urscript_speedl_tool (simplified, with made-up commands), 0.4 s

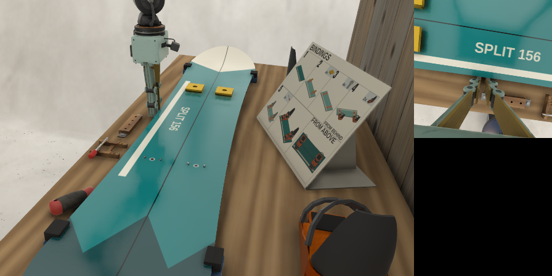R -138 487 1136, 6 100 -1, -16 0 -99, 12. Base. Camera 483, 3 46 89, 100 -7 0

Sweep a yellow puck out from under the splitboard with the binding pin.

speedl(in_tool([-0.055, 0.000, -0.014, 0.00, -0.15, 0.00]), a=5)
rq_move(255)
set_base([0.000, 0.000, 0.000])
